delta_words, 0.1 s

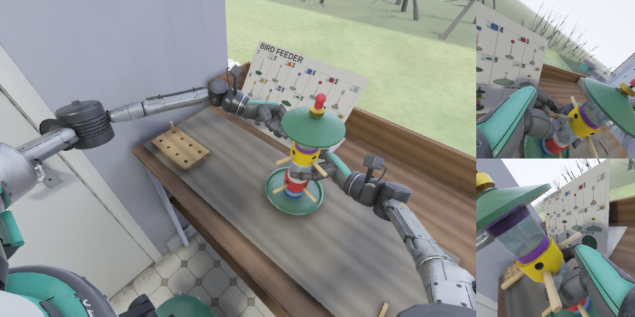R 149 462 386, -89 40 23, 25 0 97, 43, tips 16 18 124, 24 74 126, 7 78 125, -10 43 56, -22 42 51. L 123 406 452, 48 35 -80, -84 -6 -53, 0, tips 19 -40 124, 19 -61 126, 7 -44 74, -10 -40 66, -21 -39 60. Base. Camera 1538, -1 74 67, 100 1 0

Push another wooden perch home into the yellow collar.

R left 2 tipaway 0 close 15t506547480i497476494m499477492r500499500l501500500 L right 1 near 3 tipaway 0 open 1t502496499i500504499m500499501r500500500l500500500 B500500500
